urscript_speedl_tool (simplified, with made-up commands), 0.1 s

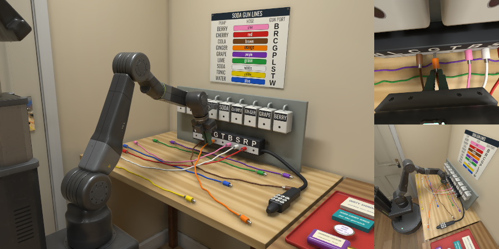R 102 427 1387, 26 93 27, 73 0 -69, 8. Base. Camera 501, 0 24 97, 100 -1 0

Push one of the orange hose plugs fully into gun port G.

speedl(in_tool([0.040, 0.000, 0.015, 0.01, 0.03, 0.05]), a=5)
rq_move(255)
set_base([0.000, 0.000, 0.00])
